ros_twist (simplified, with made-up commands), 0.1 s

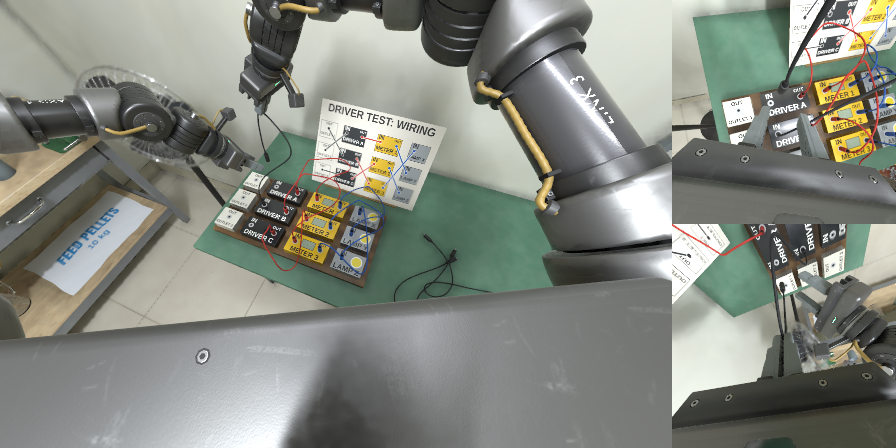R 649 128 387, 31 40 -87, -80 60 -1, 3. L 629 193 226, 33 -43 -84, -79 -61 0, 39. Base. Camera 119 -7 729, 48 -4 -87, -9 -100 0

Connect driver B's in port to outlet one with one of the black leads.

right_twist: {linear: {x: 0.000, y: 0.000, z: 0.000}, angular: {x: 0.00, y: 0.00, z: 0.00}}
right_gripper: {position: 0.000}
left_twist: {linear: {x: 0.000, y: 0.000, z: 0.000}, angular: {x: 0.00, y: 0.00, z: 0.00}}
left_gripper: {position: 0.039}
cmd_vel: {linear: {x: 0.000, y: 0.000}, angular: {z: 0.00}}
